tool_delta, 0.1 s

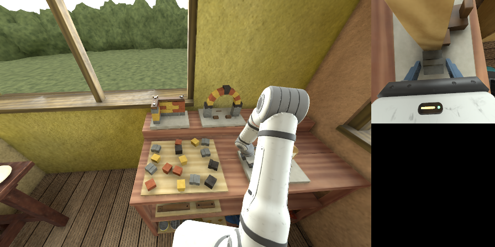R 417 705 474, 50 87 2, 3 0 -100, 65. Base. Head 8 39. Camera 753, 0 63 77, 100 0 0

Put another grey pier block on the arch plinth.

R502501493 B500500500
